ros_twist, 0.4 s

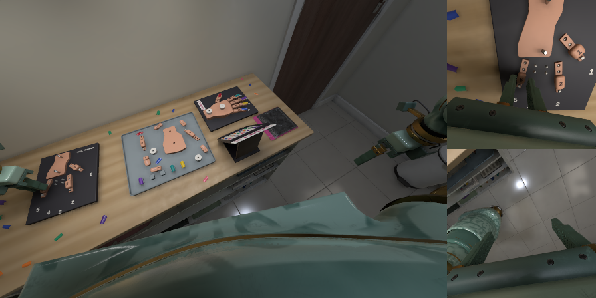R 236 -523 132, 0 0 -100, 0 -100 0, 110. L 397 574 48, 0 1 -100, -9 -100 -1, 21. Base. Camera 133 -14 549, 48 -10 -87, -21 -98 0

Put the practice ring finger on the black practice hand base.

right_twist: {linear: {x: 0.000, y: 0.000, z: 0.000}, angular: {x: 0.00, y: 0.00, z: 0.00}}
right_gripper: {position: 0.110}
left_twist: {linear: {x: 0.041, y: -0.117, z: 0.046}, angular: {x: 0.01, y: -0.01, z: 0.11}}
left_gripper: {position: 0.028}
cmd_vel: {linear: {x: 0.000, y: 0.000}, angular: {z: 0.000}}
